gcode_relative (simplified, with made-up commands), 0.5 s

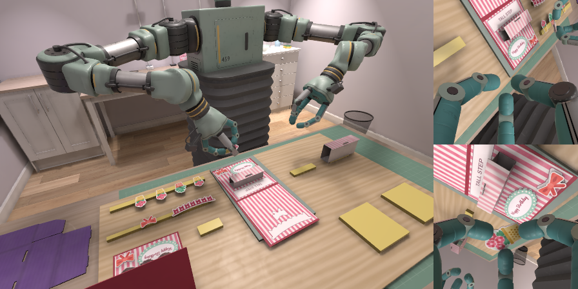R 398 -204 110, 18 49 -86, -98 15 -12, 30, tips 0 -23 132, 21 12 133, -19 11 132. L 428 13 156, -4 -70 -71, -4 -71 70, 16, tips 0 16 146, 14 -8 147, -14 -8 147. Base. Camera 850 -472 459, -76 37 -53, 47 88 -6

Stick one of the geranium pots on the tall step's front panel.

T1 G91 G1 X21.4 Y132.5 Z7.6 A6.3 B-10.4 C20.7 S27.6
T2 G91 G1 X0.1 Y0.4 Z0.0 A0.0 B0.0 C0.0 S15.9
